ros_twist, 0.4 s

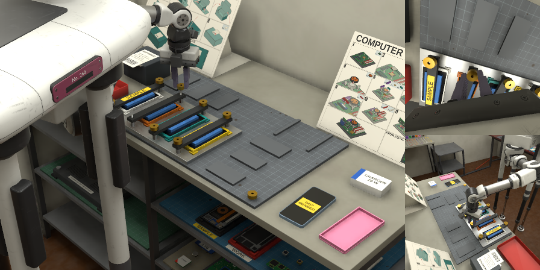R 783 83 937, 0 -1 -100, 24 -97 1, 23. Base. Camera -774 -891 1929, 73 42 -54, 49 -87 -2

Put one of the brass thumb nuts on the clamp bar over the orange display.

twist: {linear: {x: -0.005, y: 0.000, z: -0.005}, angular: {x: 0.00, y: 0.00, z: 0.00}}
gripper: {position: 0.016}
cmd_vel: {linear: {x: 0.000, y: 0.000}, angular: {z: 0.000}}
